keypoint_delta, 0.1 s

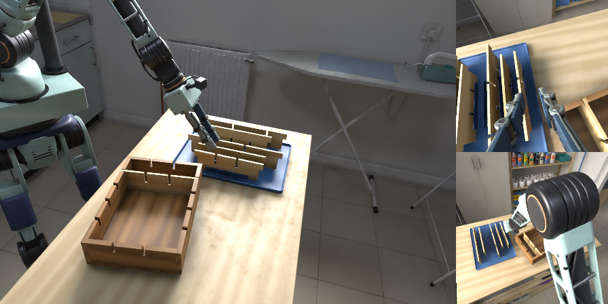R -12 549 817, 55 83 -12, -22 0 -98, 28. Base. Camera 699, 4 59 81, 100 -7 0

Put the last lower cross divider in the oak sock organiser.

R506508506510492498509492498 B500500500
